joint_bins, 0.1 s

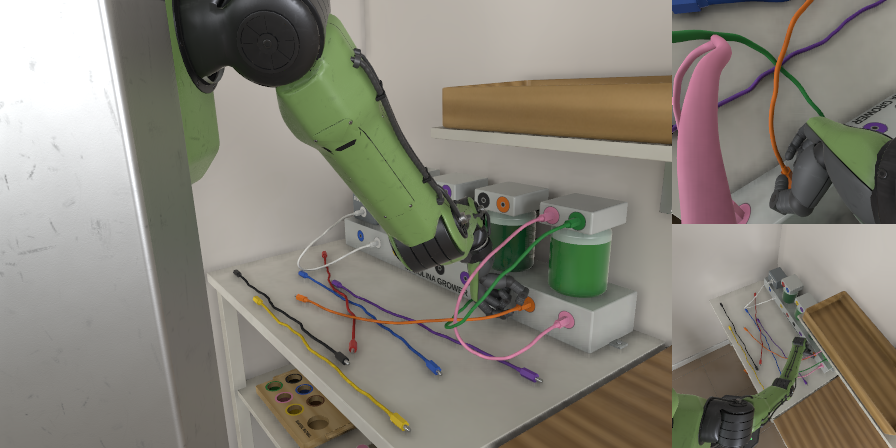R joints 23 27 57 -71 -70, 480 -520 48, -21 -83 -51, 47 38 -80, 14, tips 17 27 106, 17 68 108, 6 44 74, -10 40 66. Torso joints 879. Base. Camera -451 -273 508, 95 11 -28, 9 -99 -6

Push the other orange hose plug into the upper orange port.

125 128 144 115 130 37 128 128 128 128 128 128 128 128 128 128 128 128 128 128 128 128
